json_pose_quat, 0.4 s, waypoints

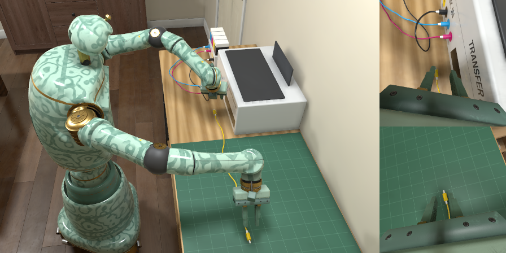R 601 -575 926, -4 -49 -87, -100 6 1, 27. L 630 59 946, 27 44 -86, 92 -39 9, 35. Base. Camera 303 -1129 1935, 12 71 -69, 99 -17 0
{"right": {"position": [0.601, -0.575, 0.926], "rotation": [0.189, 0.662, -0.705, 0.173], "gripper": 0.027}, "left": {"position": [0.630, 0.059, 0.946], "rotation": [0.108, -0.796, -0.544, -0.243], "gripper": 0.035}, "base": [0.000, 0.000, 0.000]}

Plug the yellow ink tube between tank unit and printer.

{"right": {"position": [0.599, -0.580, 0.856], "rotation": [0.186, 0.670, -0.697, 0.177]}, "left": {"position": [0.624, 0.052, 0.857], "rotation": [0.110, -0.794, -0.547, -0.242]}}
